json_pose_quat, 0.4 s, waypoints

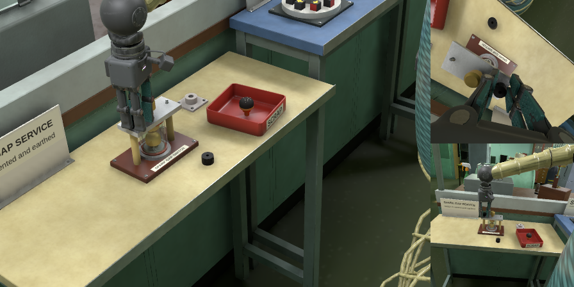R 717 158 133, 1 1 -100, -7 100 0, 25. Base. Camera 11 1174 918, 38 -72 -58, -90 -43 -6
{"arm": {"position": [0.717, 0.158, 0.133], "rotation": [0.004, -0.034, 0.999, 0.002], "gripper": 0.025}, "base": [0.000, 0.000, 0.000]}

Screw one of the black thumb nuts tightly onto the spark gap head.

{"arm": {"position": [0.721, 0.170, 0.134], "rotation": [0.001, 0.378, 0.926, 0.003], "gripper": 0.000}, "base": [0.001, 0.000, 0.000]}
